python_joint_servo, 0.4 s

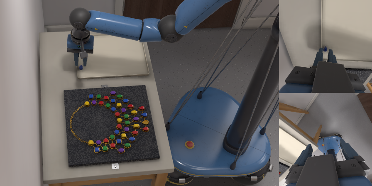R joints -27 27 86 0 -114 27, 532 11 141, 0 0 -100, 0 -100 0, 94. L joints 23 25 73 0 -98 -86, 547 412 43, 0 0 -100, -89 -45 0, 20. Torso joints 760. Base. Camera -69 1438 1387, 21 -58 -79, -90 -44 9
right.servo_j([-0.466, 0.480, 1.509, 0.000, -1.989, 0.465])
right.gripper.move(0.094)
left.servo_j([0.398, 0.436, 1.269, -0.001, -1.707, -1.507])
left.gripper.move(0.020)
torso.move(0.760)
base.move(0.000, 0.000, 0.000)

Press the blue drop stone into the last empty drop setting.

left.servo_j([0.399, 0.435, 1.264, 0.001, -1.698, -1.504])
